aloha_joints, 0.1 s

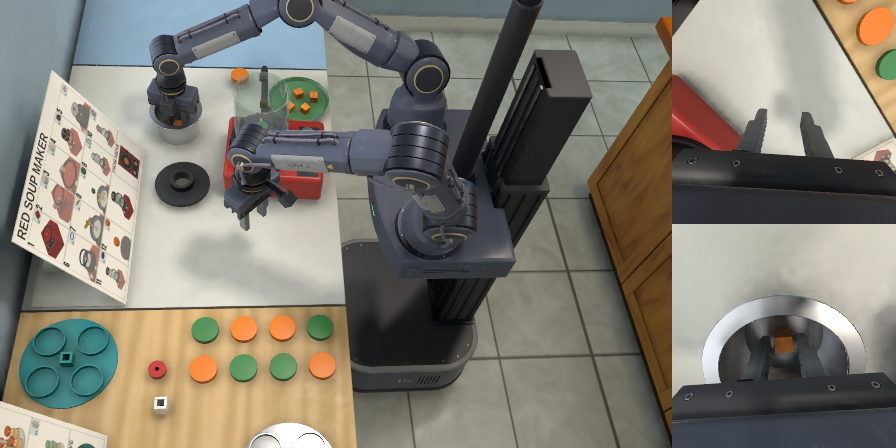R joints -2 63 3 50 -24 70 -62, 650 -185 887, 0 0 -100, -96 28 0, 29. L joints -4 24 9 97 -25 66 -21, 461 180 1013, 0 0 -100, 71 71 0, 38. Torso joints 520. Base. Camera 442 945 2168, -11 -54 -83, -99 6 9
[-0.075, 0.422, 0.153, 1.690, -0.444, 1.149, -0.363, 0.35, -0.032, 1.097, 0.044, 0.872, -0.414, 1.221, -1.086, 0.27, 0.520, 0.000, 0.000, 0.000]

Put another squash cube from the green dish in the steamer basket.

[-0.075, 0.422, 0.153, 1.690, -0.444, 1.149, -0.363, 0.35, -0.048, 1.064, 0.048, 0.850, -0.408, 1.278, -1.090, 0.27, 0.520, 0.000, 0.000, 0.000]
